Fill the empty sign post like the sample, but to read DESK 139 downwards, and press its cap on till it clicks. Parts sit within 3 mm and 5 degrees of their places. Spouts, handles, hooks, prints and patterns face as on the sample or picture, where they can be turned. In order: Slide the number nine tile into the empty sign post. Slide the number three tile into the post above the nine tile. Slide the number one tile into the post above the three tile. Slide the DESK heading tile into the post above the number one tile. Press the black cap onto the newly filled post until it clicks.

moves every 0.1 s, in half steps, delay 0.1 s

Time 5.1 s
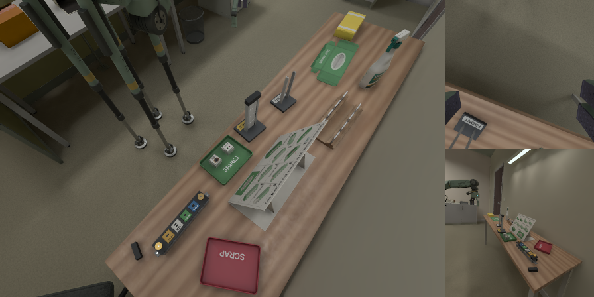C561 R510625461500600500527500596120e466586537

hold
B504500497
B513500488
B526499475
B539499463
B550498453
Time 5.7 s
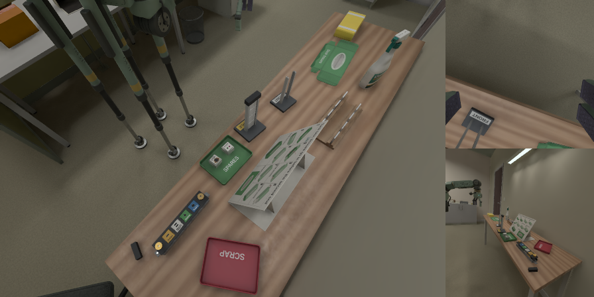C561 R518624449500600500533500594120e478586527

B558497446
B563497441
B565496438
B564496439
B561497442
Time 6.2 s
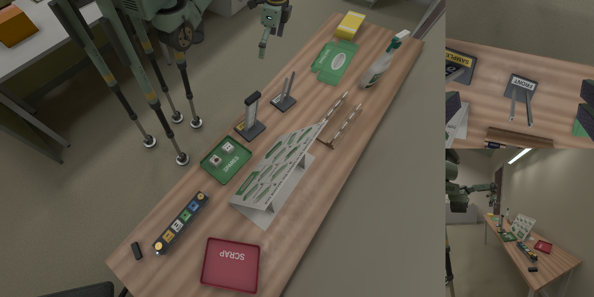C561 R538624406500600500552500585120e516586491

B553498450
B544498458
B533498469
B521499479
B508500491
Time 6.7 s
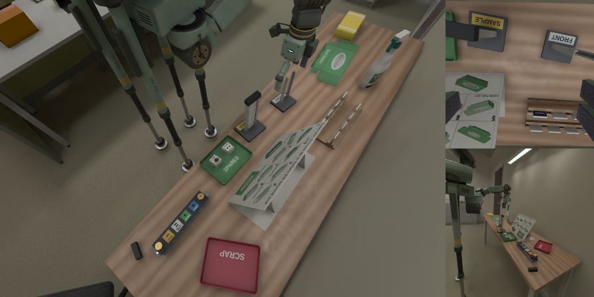C561 R546625375500600500564500577120e536586462

hold
hold
hold
hold
hold
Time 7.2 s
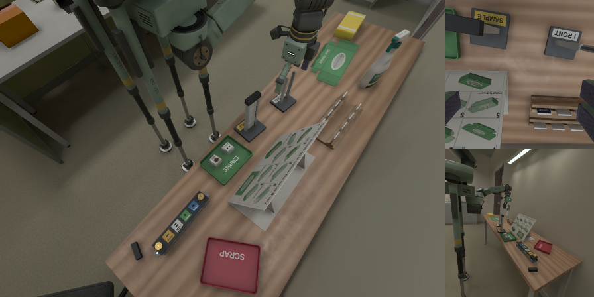C561 R546625376500600500564500577120e536586463

R506504500500494500460
R515508499500484500460
R527512497500470500460
R536516494500456500460
R541520493500446500460
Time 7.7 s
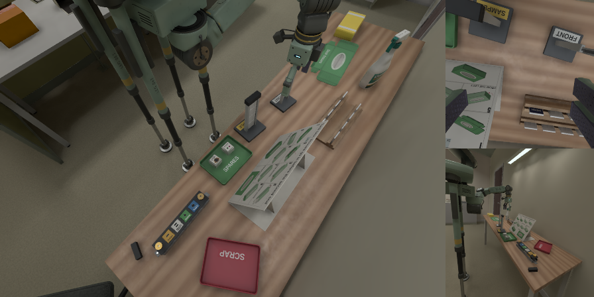C561 R549626375500600500551500586105e536585462

R545522492500436500460e510506491
R542520494501434498460e512510489
R542520494501432498460e508502490
R538518494498434499460e514514490
R538518494498434499461e514514490
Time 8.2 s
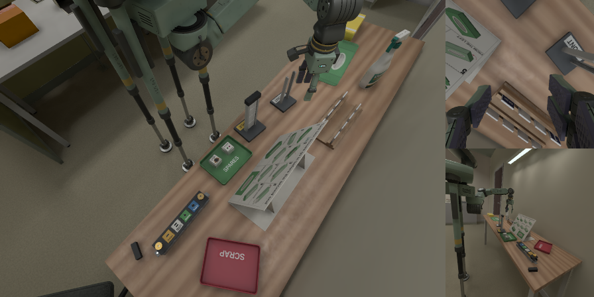C561 R562632373500600500489500599055e538586459

R535518495500434500500e506500489
R534516495501434498500e508504488
R534516495501432498500e515516488
R534516495500434500500e510510489
R534516493500434500500
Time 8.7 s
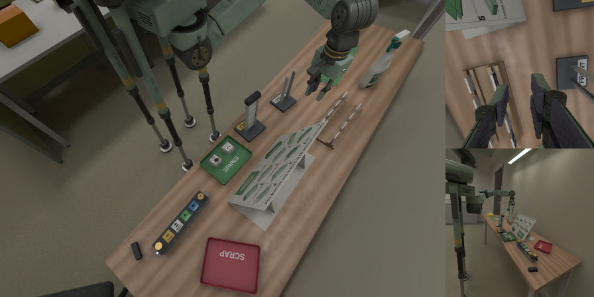C561 R570636372500600500439500579025e541588457

R534516493501434498500e508506488
R535516495501434498500e514518490
R535518495498432499500e512514489
R534518495498432499500e507500487
R535516495501432498500
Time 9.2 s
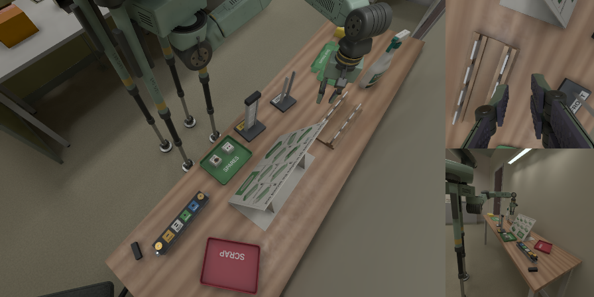C561 R580641370500600500403500525025e544590452

R536516494501432498500
R536516494500434500500e516520484
R537518496500434500500e518528485
R538520494500434500500
R541520493501434498500
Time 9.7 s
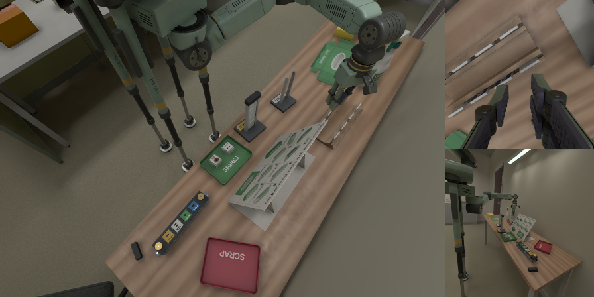C561 R590646369499600500406499465025e547593448

R543520492501434498500
R544522494499440497500
R541520493499448497500
R531514496500464500500
R520510497500478500500
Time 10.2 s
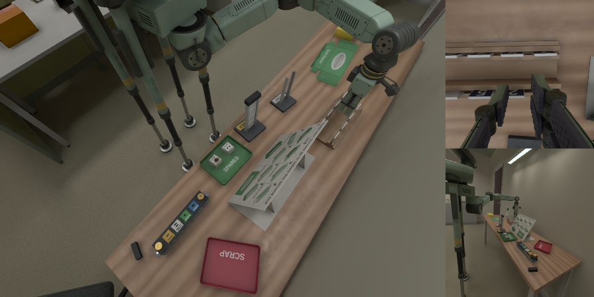C561 R600651367500600500434500425025e549593442

hold
R502502501501496498500
hold
hold
R503500499500494500500
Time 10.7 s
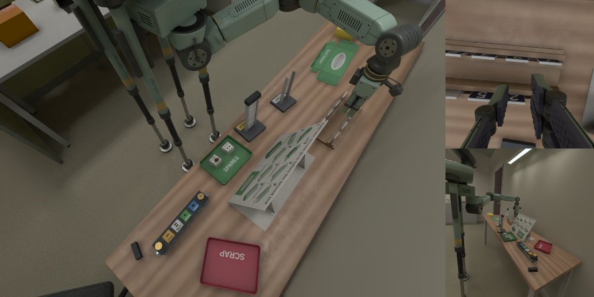C561 R601652367500600500438500421025e550594441

R505502498500484500500
R508506494500468500500
R510508495500454500500
R513508494498440499500
R512510496498434499500
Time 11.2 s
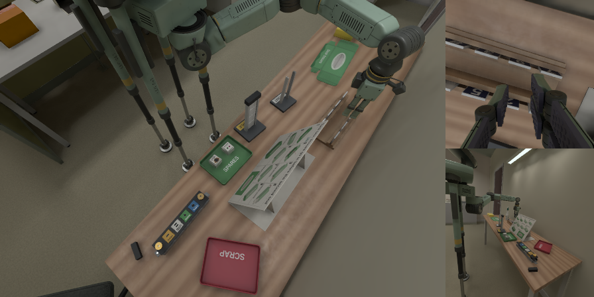C561 R604653366500600500467500406025e550593439

R510510495500430500500
R508510494500430500500
R508512496500430500500
R505514498500430500500e505510498
R503516499500430500500e508520503
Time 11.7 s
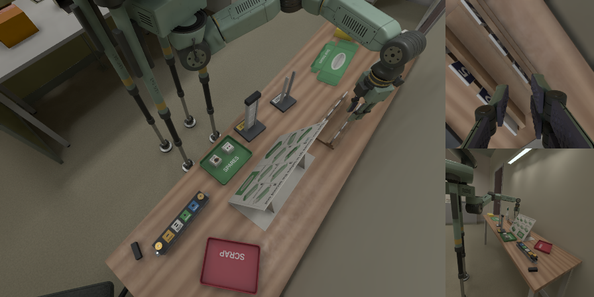C561 R606656365500600500530500405025e551593436

R503516499500432500500e503514503
R502518501500436500500
R501518498500446500500
R500522500500466500500
R500524500
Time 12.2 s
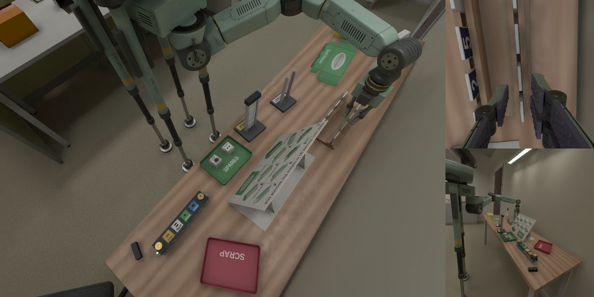C561 R606661365500600500572500431025e551595436

R500516500
R500504500500500500500
hold
R500500500
R500502500500500500492
R500506500
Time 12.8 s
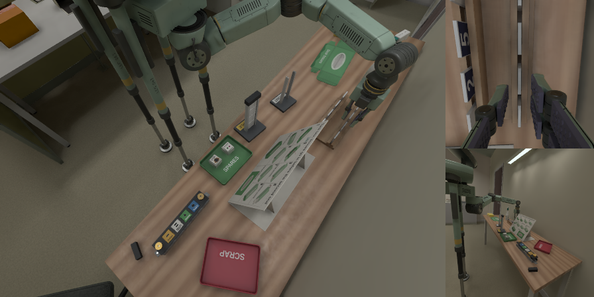C561 R606663365500600500573500432025e551596436

R500512500
R500524500
R500532500
R500536500
R500534500
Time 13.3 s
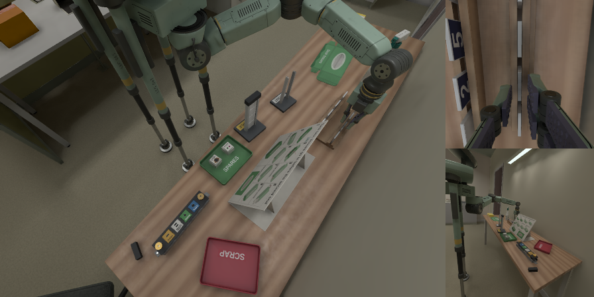C561 R606669365500600500573500432017e552598437

R500528500
R500518500
R500508500
hold
hold
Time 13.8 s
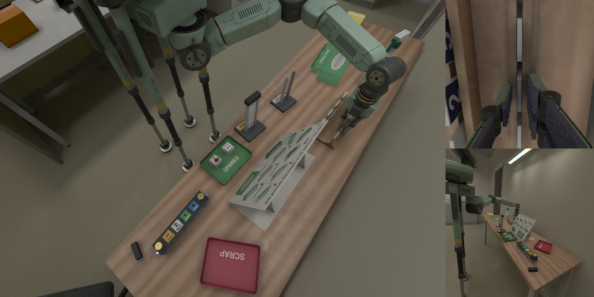C561 R606674365500600500573500432017e553600437

R500500500500500500483
hold
hold
hold
hold
hold
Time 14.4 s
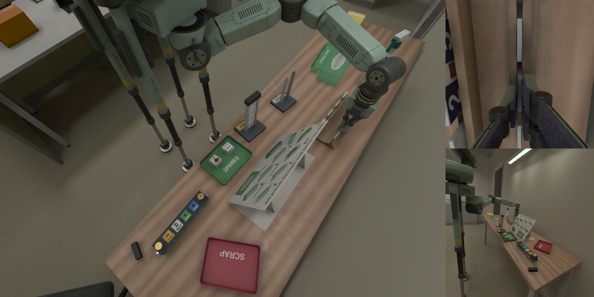C561 R606674365500600500573500432004e553600437

hold
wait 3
R500490500
R499476502
R497460503
R492448506500504500500
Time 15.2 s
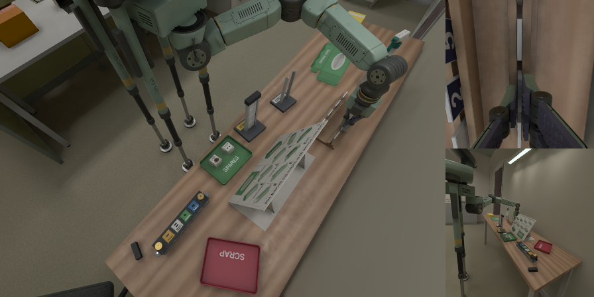C561 R606671365500600500573500432004e553599437

R483440513500524500500
R476438521500546500500
R472442524500560500500
R471452524501564503500
R471460524501568503500
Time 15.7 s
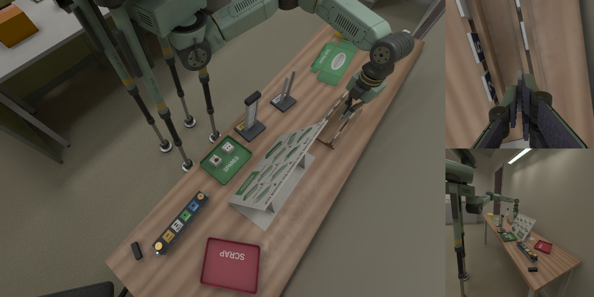C561 R601657369501600500551499414004e549592443

R471464524500568500500
R471468524500570500500
R472470524500566500500
R472472524501568503500
R472474524501568503500
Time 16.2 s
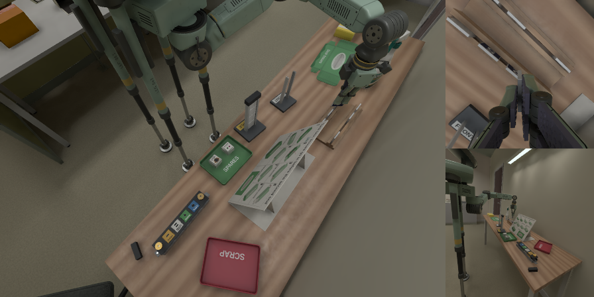C561 R594647375501600500492500400004e544590451

R473474522500568500500
R473474522500568500500
R473474522500568500500
R473476522500570500500
R472476524502568501500
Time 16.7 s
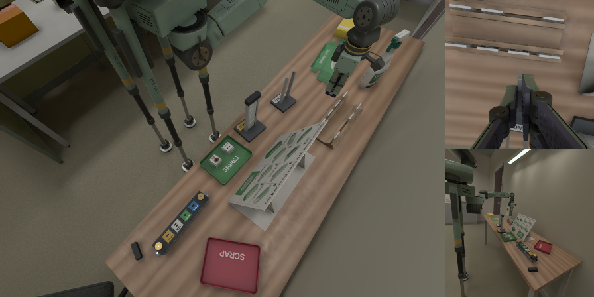C561 R586640381501600500436500423004e541591459

R471476522501568503500
R471474522501568503500
R473476522500566500500
R472474524500568500500
R470474525500570500500
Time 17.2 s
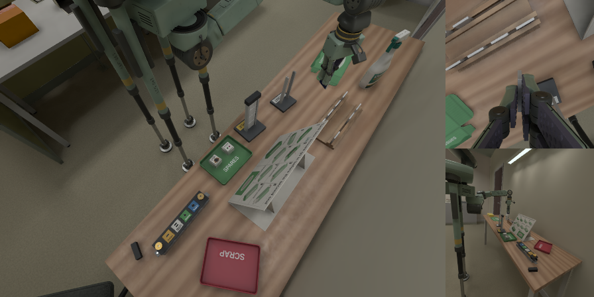C561 R578633388501600500402501480004e537593466

R468476525502570501500e479492524
R465476526502568501500e474486525
R462478529501568503500e476494527
R459482532499568502500e468492531
R454490535499570502500e461494537
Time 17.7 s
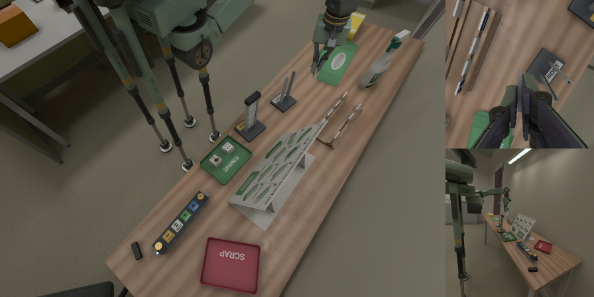C561 R570627394501600500406501535004e532593472

R451500538500564500500e454492541
R450520540502548501500e455504544
R453534537502528501500e465520541
R471538522499512502500e482528528
R488530509
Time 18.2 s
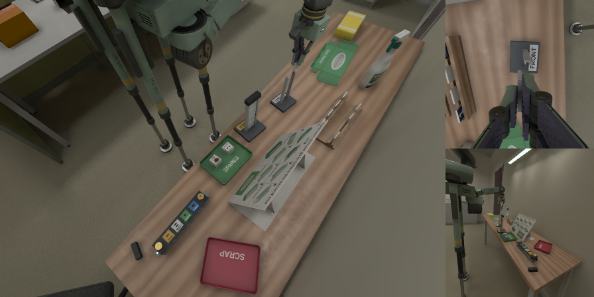C561 R557630404501600500434500575004e521595484

R497518501
hold
R500500500
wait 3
R500502500
R501508503
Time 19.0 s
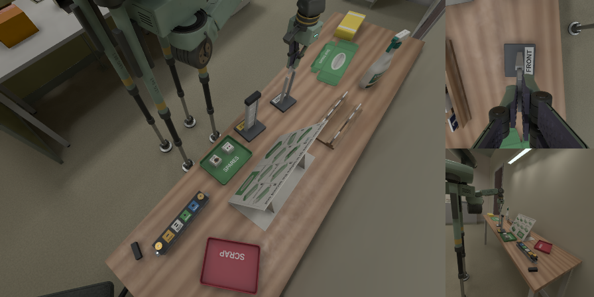C561 R556634405500600500435500576004e521596484

R501512503
R502512501
R500512500
R500512500
R500512500
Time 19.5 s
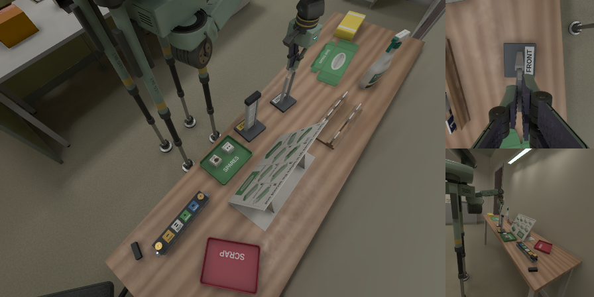C561 R557637405500600500435500576004e521598485

R500512500
R500512500
R500512500
R500512500
R500510500
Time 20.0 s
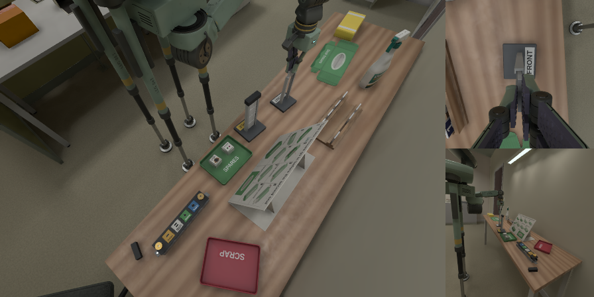C561 R557640405500600500435500576004e521599486

R500510500
R500510500
R500506500500500500510
R500502500500500500508
hold
